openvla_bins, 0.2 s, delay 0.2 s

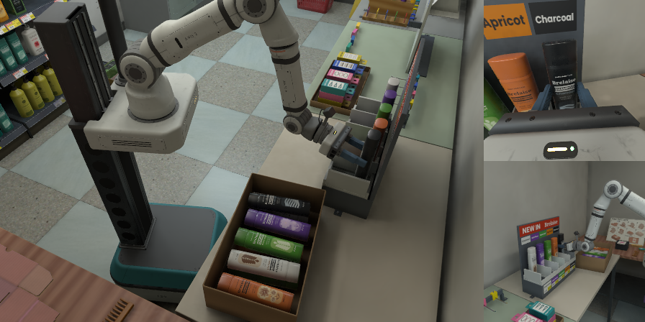R 352 -13 1044, 82 50 -26, -55 59 -59, 49. Base. Camera 937, -1 -71 -71

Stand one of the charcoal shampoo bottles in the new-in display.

129 131 131 128 128 128 98 128 128 128
